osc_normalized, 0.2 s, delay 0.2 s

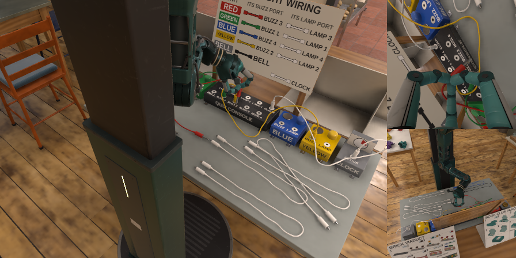R 377 -32 146, 41 -30 -86, -28 86 -43, 0, tips 0 -9 137, 5 3 134, -8 5 138. Base. Camera -417 -411 781, 57 43 -70, 60 -80 1

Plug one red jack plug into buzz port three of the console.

[0.094, -0.072, 0.062, 0.071, -0.163, -0.133, 1.00, 0.000, 0.000, 0.000, 0.000, 0.000, 0.000, 0.000, 0.000, 0.000, 0.000, 0.000, 0.000]
